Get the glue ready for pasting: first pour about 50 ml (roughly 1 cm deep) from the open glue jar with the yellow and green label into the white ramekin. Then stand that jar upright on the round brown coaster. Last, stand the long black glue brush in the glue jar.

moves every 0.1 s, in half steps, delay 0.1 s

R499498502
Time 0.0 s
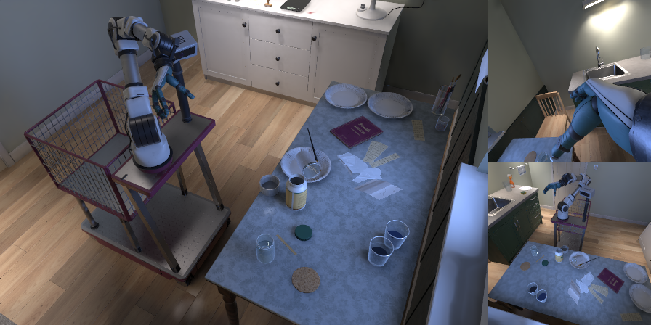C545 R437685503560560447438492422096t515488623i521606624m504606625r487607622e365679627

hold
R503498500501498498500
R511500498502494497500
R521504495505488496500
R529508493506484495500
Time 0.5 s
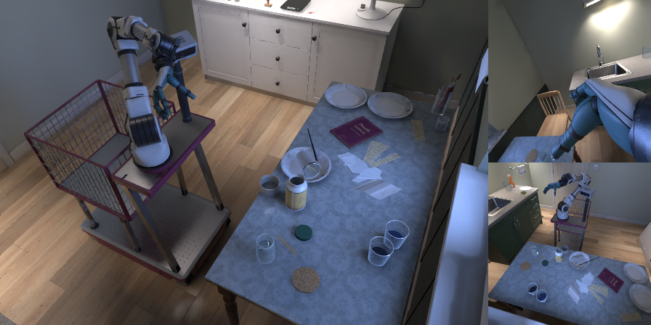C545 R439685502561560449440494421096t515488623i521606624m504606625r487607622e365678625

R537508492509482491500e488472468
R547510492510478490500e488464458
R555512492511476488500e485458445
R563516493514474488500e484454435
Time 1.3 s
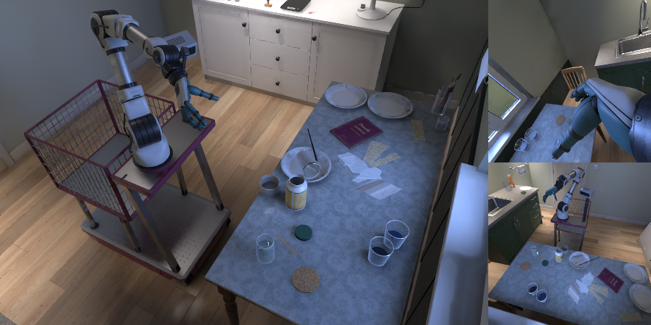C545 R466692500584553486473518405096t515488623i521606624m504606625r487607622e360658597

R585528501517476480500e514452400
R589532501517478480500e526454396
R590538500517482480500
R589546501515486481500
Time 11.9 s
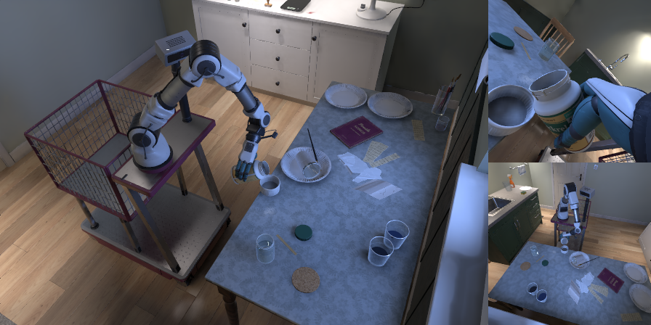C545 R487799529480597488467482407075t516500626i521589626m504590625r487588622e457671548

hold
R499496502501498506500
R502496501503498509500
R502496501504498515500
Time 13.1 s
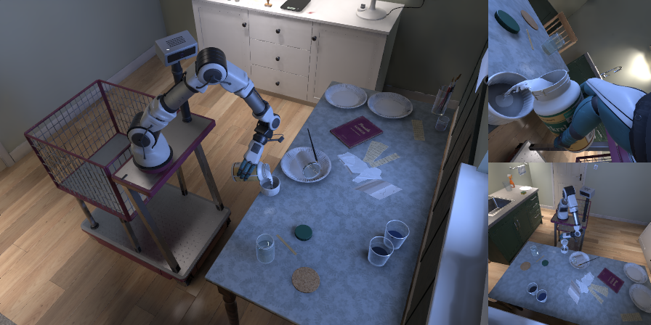C545 R487798530458591494474481405075t516500626i521589626m504590625r487588622e462677544

hold
hold
hold
hold
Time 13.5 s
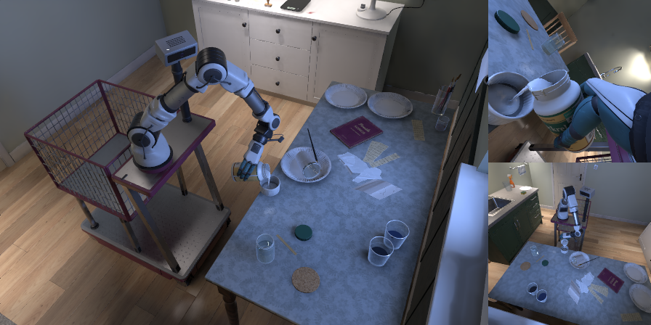C545 R487798530458591493474481405075t516500626i521589626m504590625r487588622e462677544

hold
hold
hold
hold
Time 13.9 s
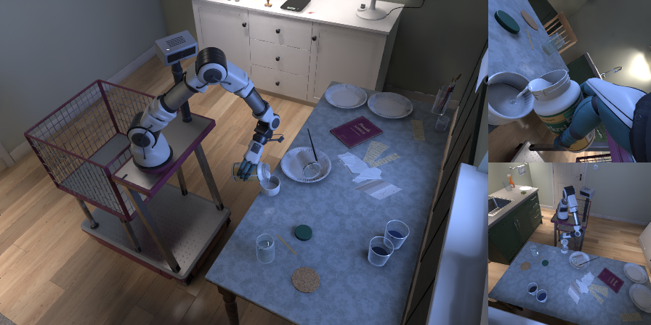C545 R487798530458591493474481405075t516500626i521589626m504590625r487588622e462677544

hold
hold
hold
hold
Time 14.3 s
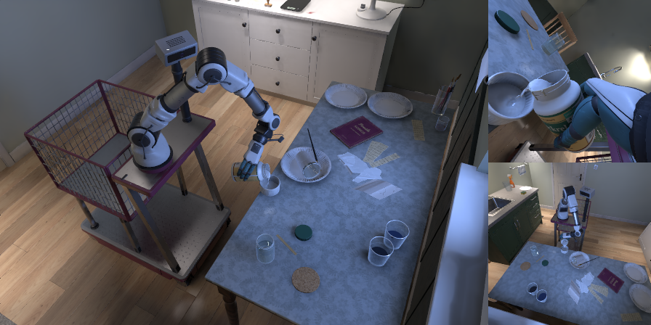C545 R487798530458591493474481405075t516500626i521589626m504590625r487588622e462677544

hold
hold
hold
hold
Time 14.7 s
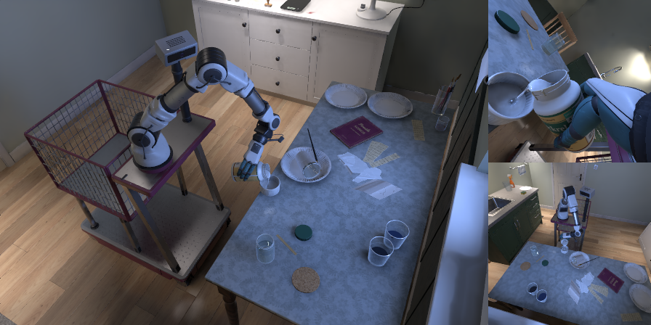C545 R487798530458591493474481405075t516500626i521589626m504590625r487588622e462677544

hold
hold
hold
hold
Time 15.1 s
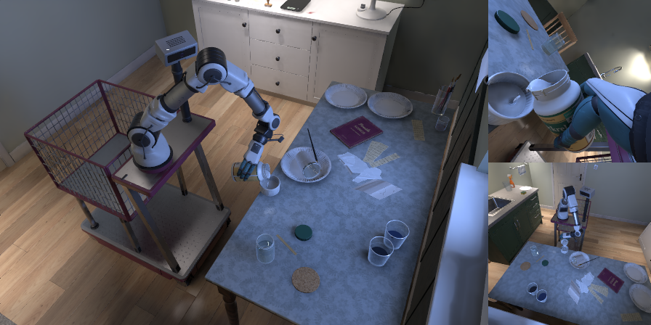C545 R487798530458591493474481405075t516500626i521589626m504590625r487588622e462677544

hold
hold
hold
hold
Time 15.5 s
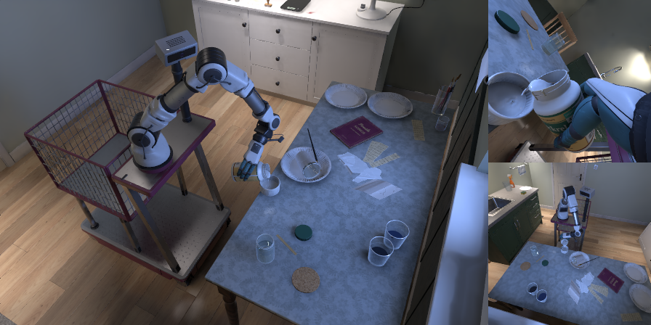C545 R487798530458591493474481405075t516500626i521589626m504590625r487588622e462677544

R496502499496500485500
R492506497493500471500
R493498500491500467500
R496492502492500470500
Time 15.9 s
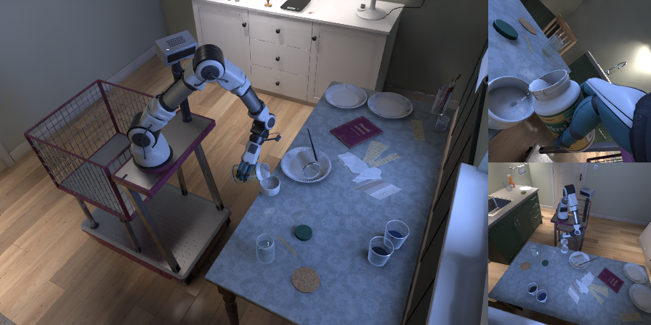C545 R487800529471595490471482406075t516500626i521589626m504590625r487588622e460674546

R499490502495500479500
hold
hold
hold
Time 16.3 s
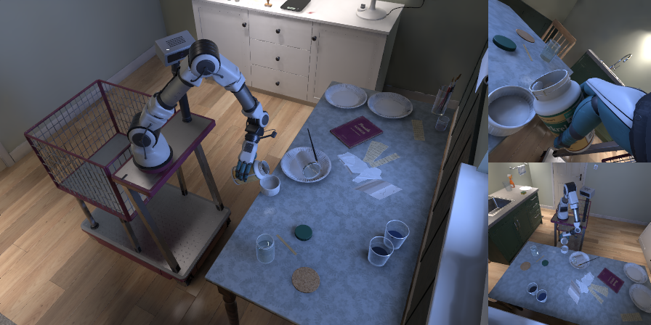C545 R487799529483598487469482407075t516500626i521589626m504590625r487588622e457671548

hold
hold
hold
hold
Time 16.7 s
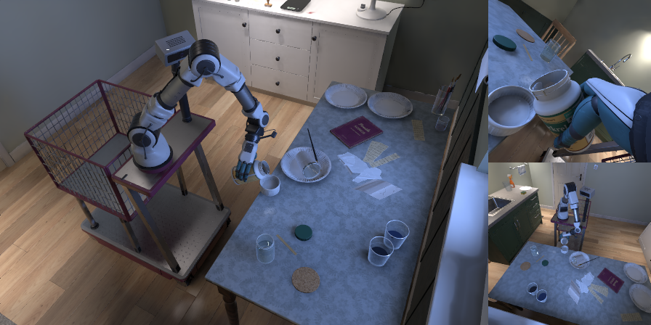C545 R487799529483598487469482407075t516500626i521589626m504590625r487588622e457671548

hold
hold
hold
hold
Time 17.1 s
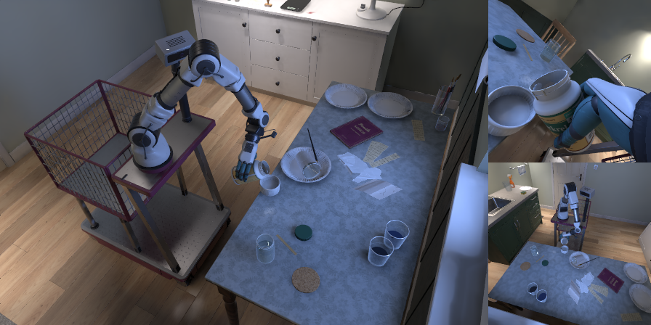C545 R487799529483598487469482407075t516500626i521589626m504590625r487588622e457671548

hold
hold
R499492502499498494500
R499490502496498488500
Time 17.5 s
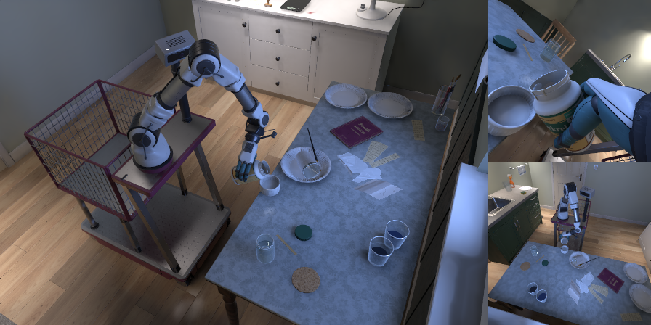C545 R488799529484598487469483407075t516500626i521589626m504590625r487588622e456670548

R497484500493498478500
R498476499491500472500
R504462491488502468500
R507448480487504466500
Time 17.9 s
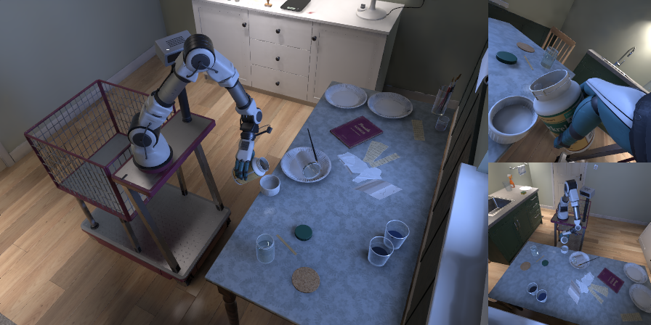C545 R489795528504598481466483408075t516500626i521589626m504591625r487588622e450665551

R510430468487508466500
R515418457487512469500
R522420444487514474500
R526428431486516475500
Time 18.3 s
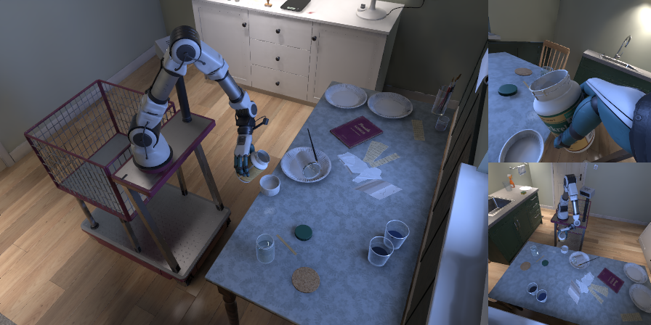C545 R493779518524592470455484412075t516500626i521589626m504591625r487588622e439658551

R531448417488514479500
R535470412489510480500
R538486407490508483500
R538494407493508485500
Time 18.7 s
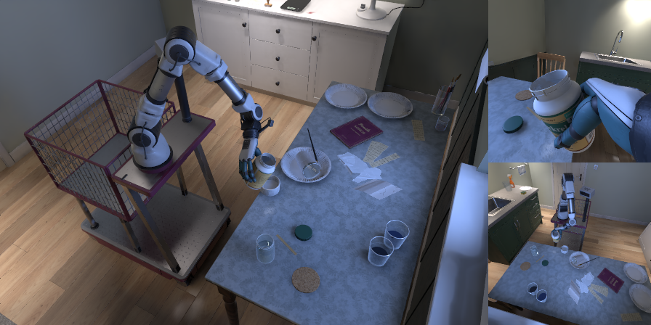C545 R501772501533586462446484418075t516500626i521589626m504591625r487588622e438657547

R538496404493508485500
R539496403492508487500
R539496405492508487500
R539496405493508485500
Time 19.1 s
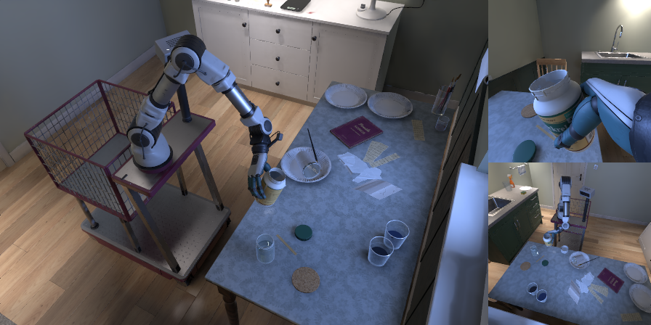C545 R510772479539580455439486422075t515500626i521589626m504591625r487588622e445662541

R540498404493508485500
R540498408492506487500
R539496405492506487500
R540496404493508485500
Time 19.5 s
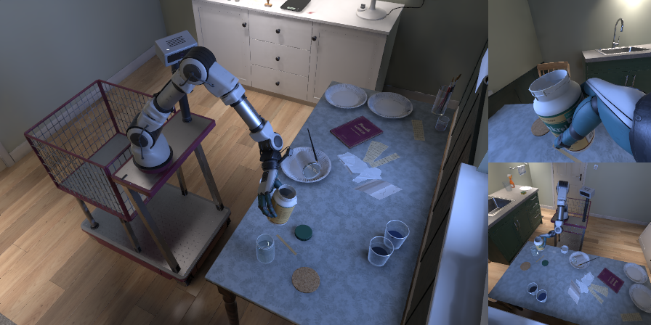C545 R520772455544573448433489427075t515500626i521589626m504591625r487588622e454671531

R540498404493508485500
R539500405493506485500
R539510405492506487500e542558461
R538524414494506488500
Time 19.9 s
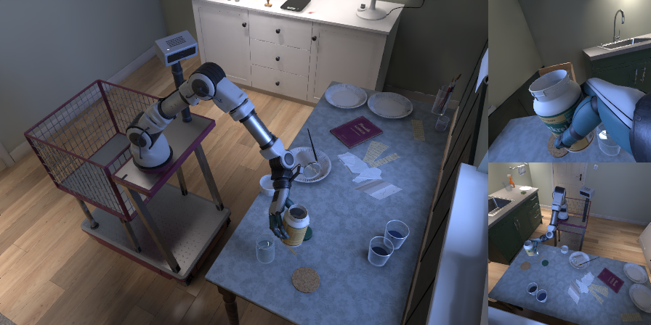C545 R529773433548566442428492431075t515500626i521589626m504591625r487588622e462681522

R535546422494506488500
R527564433495506489500
R522578452497504493500
R515580469498502496500
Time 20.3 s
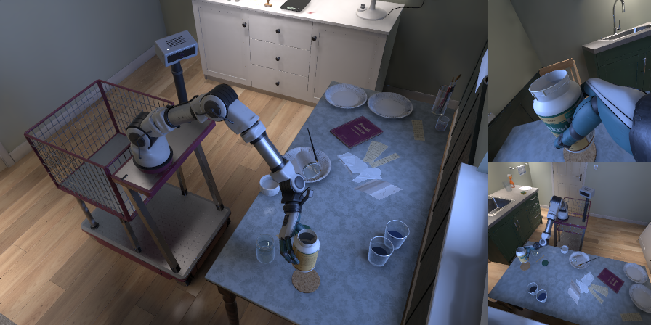C545 R536787418550560438424495435075t515500626i521589626m504591625r487588622e471698513

R510566482497500498500
R504542491
R501516498
R499502502
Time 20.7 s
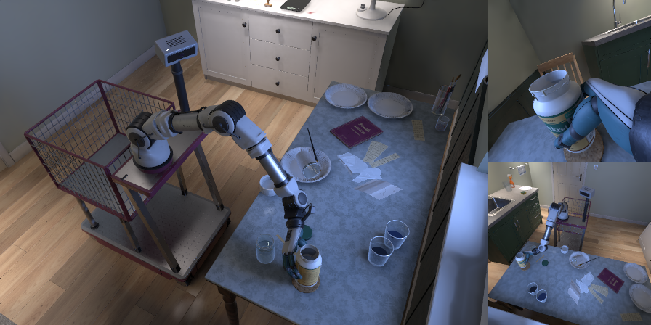C545 R537798414550559437424495435075t515500626i521589626m504591625r487588622e475707510

hold
hold
hold
hold
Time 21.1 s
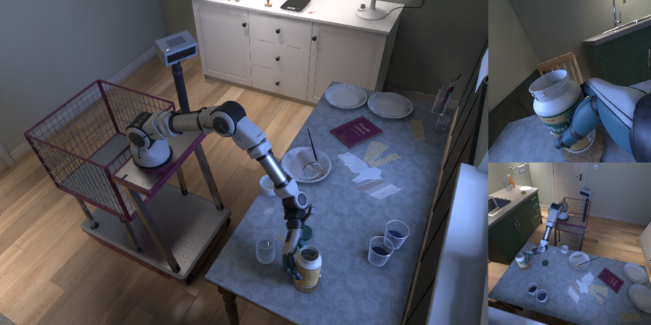C545 R537798414550559437424495435075t515500626i521589626m504591625r487588622e475708510

R499494504
hold
hold
hold
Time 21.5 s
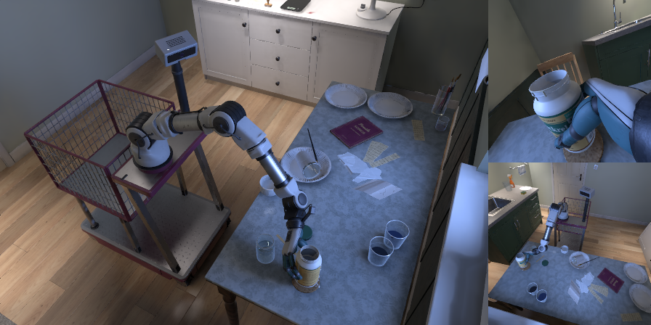C545 R537798414550559437424495435075t515500626i521589626m504591625r487588622e475708510

hold
hold
hold
hold
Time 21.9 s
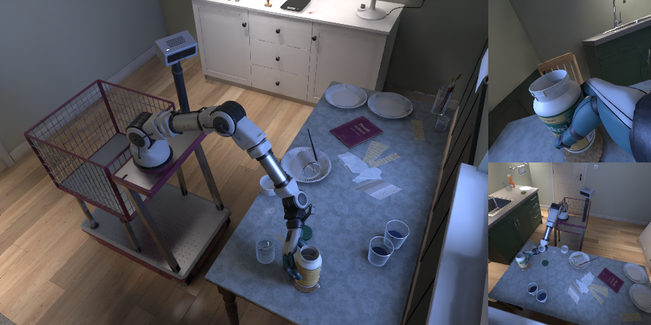C545 R537798414550559437424495435075t515500626i521589626m504591625r487588622e475708510

R498506506501502498500
R499518509504502498500
R499524509
R498520506501502498500
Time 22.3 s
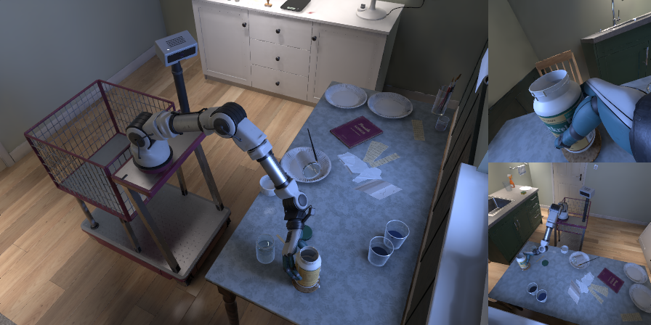C545 R537801415550560438424497435075t515500626i521589626m504591625r487588622e475709510

R498516506501502498500
R498510506
hold
hold
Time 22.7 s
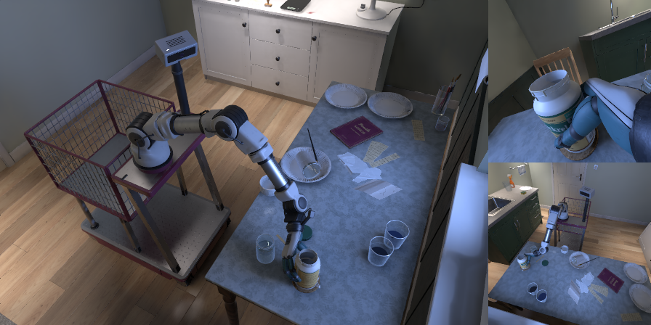C545 R537806416550560438423498436075t515500626i521589626m504591625r487588622e476712510

R499496502
hold
Rt501532499i500480499r500496500
R499498502t500515501i500490500m500495500r500498500
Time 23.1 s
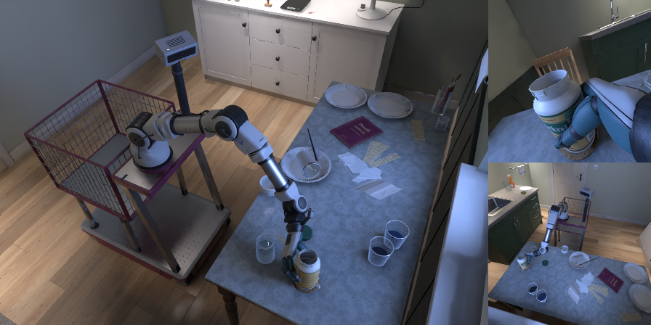C545 R537806416550560438423498436075t515500626i521589626m504591625r487588622e476712509

Rt500499500i500501500m500501500r500501500
Rt500498500i500502500m500503500r500503500
Rt499497500i500504500m500504500r500504500
Rt499496500i500507501m500509500r500512500
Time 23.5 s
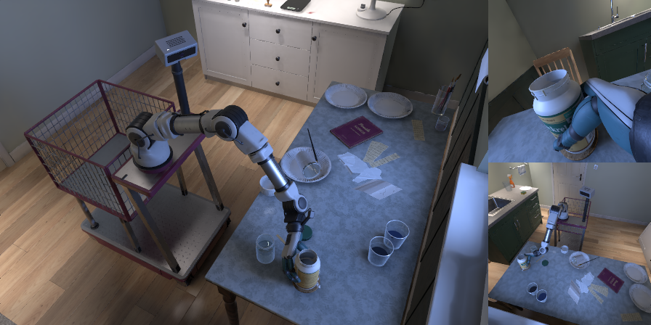C545 R537806416550560438423498436083t516495625i521593625m504594626r487591622e476712509

Rt499495499i500508500m500509500
R499496502t500494498i500508499m500505500r500507500
Rt500493498i500504499m500503500r501504499
R497490508i500509497m500505500r501506500
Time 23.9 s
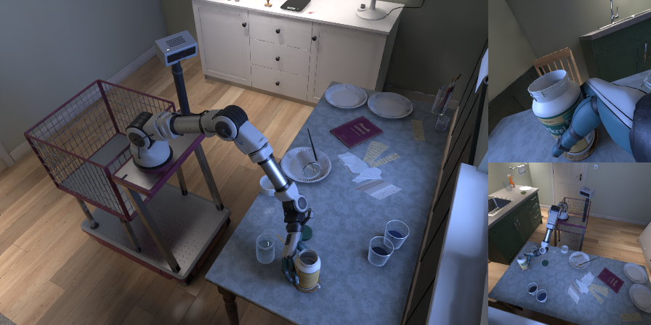C545 R537806416550560438423498436096t515489623i521602626m503602626r487601622e476712509

R491478513502500501500t500499500i500508497
R482458522i500504499r500503500
R473438532i500499501
R471426538i500497501
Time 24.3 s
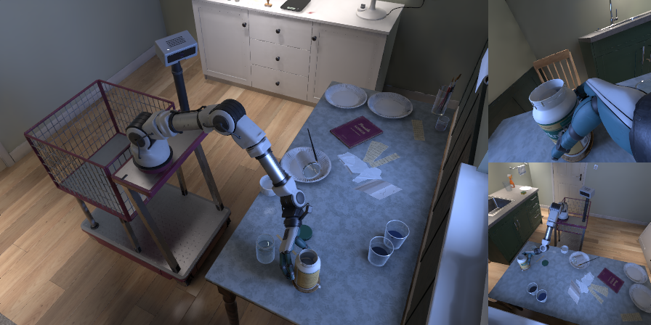C545 R534798420550561438423498436096t515487623i521608623m503606626r488607622e474703513

R470416540
R469416537i500499500e466428535
R472418534
R480434525
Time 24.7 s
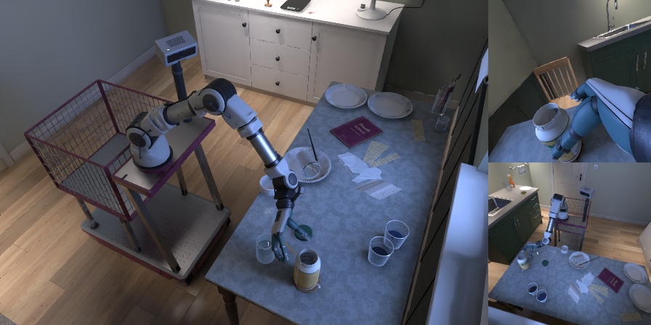C545 R528783427550561438423498436096t515487623i521602625m503607626r488607622e468690518

R486454517
R492474511
hold
R499494504
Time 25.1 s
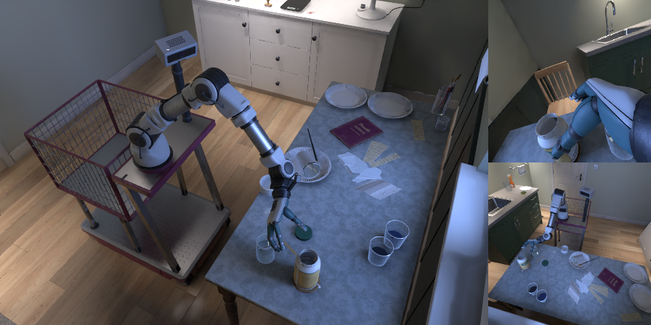C545 R525774430550561438423498436096t515487623i521601626m503607626r488607622e462682522

hold
hold
hold
hold
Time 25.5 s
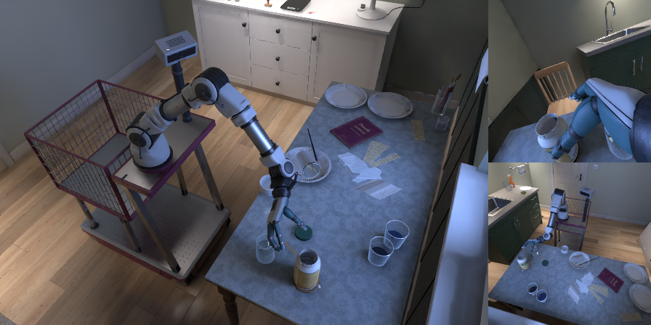C545 R525774430550561438423498436096t515487623i521601626m503607626r488607622e462682522

hold
hold
Ri499505498m500492500r500498500
Ri497505498m501464493r500475500
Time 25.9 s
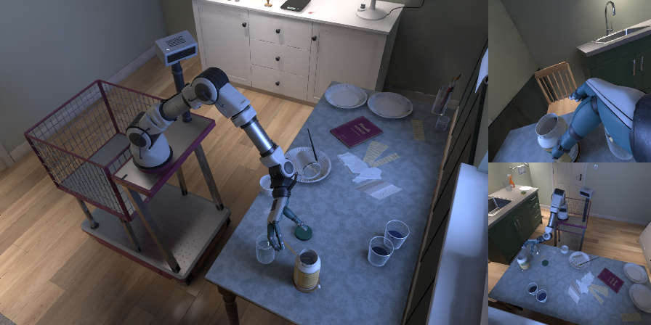C545 R525774430550561438423498436096t515487623i520601626m503605626r488606622e462682522

Ri496504498m502443471r501445484
Ri496504498m502449455r502440458
Rm503473461r502460446
Rr501486464
